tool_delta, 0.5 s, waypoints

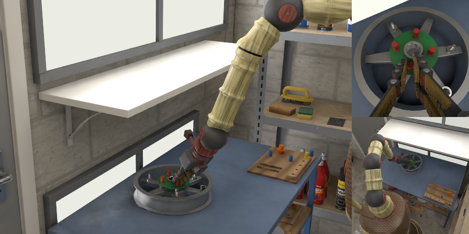R 22 729 1489, -36 76 54, 83 0 55, 11. Base. Camera 819, 1 32 95, 100 -2 0

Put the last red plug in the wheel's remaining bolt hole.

R500500500500500500515 B500500500
